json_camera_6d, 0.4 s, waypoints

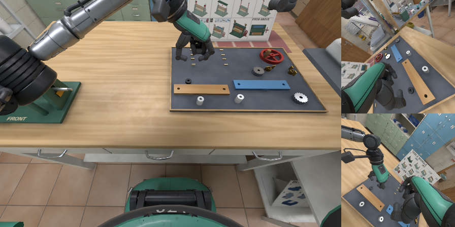R 166 -195 229, 0 50 87, -18 -85 49, 18, tips 16 23 107, 17 70 107, 6 43 74, -10 40 66, -21 39 60. L 70 -170 411, 0 50 87, -100 -1 1, 20, tips 17 -22 106, 17 -71 108, 6 -43 74, -10 -40 66, -21 -39 60. Base. Head 0 46. Camera 379, 0 -50 -86
{"right": {"position": [0.166, -0.195, 0.229], "rotation": [-0.984, 0.155, -0.092, -0.180, -0.855, 0.487], "gripper": 0.018, "thumb": [0.016, 0.023, 0.107], "index": [0.017, 0.070, 0.107], "middle": [0.006, 0.043, 0.074], "ring": [-0.010, 0.040, 0.066], "little": [-0.021, 0.039, 0.060]}, "left": {"position": [0.070, -0.170, 0.411], "rotation": [-0.019, 0.865, -0.501, -1.000, -0.014, 0.014], "gripper": 0.020, "thumb": [0.017, -0.022, 0.106], "index": [0.017, -0.071, 0.108], "middle": [0.006, -0.043, 0.074], "ring": [-0.010, -0.040, 0.066], "little": [-0.021, -0.039, 0.060]}, "base": [0.000, 0.000, 0.000], "head": [-0.001, 0.803]}

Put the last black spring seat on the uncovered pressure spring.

{"right": {"position": [0.166, -0.195, 0.229], "rotation": [-0.984, 0.155, -0.092, -0.181, -0.854, 0.487], "gripper": 0.019, "thumb": [0.017, 0.023, 0.107], "index": [0.017, 0.070, 0.107], "middle": [0.006, 0.043, 0.073], "ring": [-0.010, 0.040, 0.065], "little": [-0.021, 0.039, 0.060]}, "left": {"position": [0.071, -0.127, 0.506], "rotation": [-0.020, 0.875, -0.484, -1.000, -0.016, 0.012], "gripper": 0.020, "thumb": [0.017, -0.022, 0.106], "index": [0.017, -0.071, 0.108], "middle": [0.006, -0.043, 0.074], "ring": [-0.010, -0.041, 0.066], "little": [-0.021, -0.039, 0.060]}, "base": [0.000, 0.000, 0.000], "head": [0.000, 0.802]}
